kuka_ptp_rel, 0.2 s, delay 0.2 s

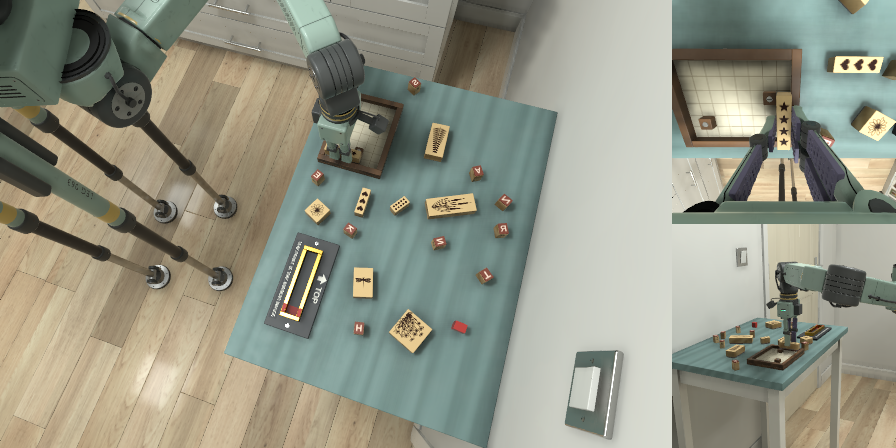R joints -55 102 84 121 76 89 -47, 630 -52 53, 0 0 -100, -33 -94 0, 17. Torso joints 618. Base. Camera 656 -459 832, -5 30 -95, 100 -1 -6

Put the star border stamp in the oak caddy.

PTP_REL {A1 0.13, A2 -0.26, A3 0.56, A4 0.20, A5 0.52, A6 -0.37, A7 -0.23}
GRIP(9.6)
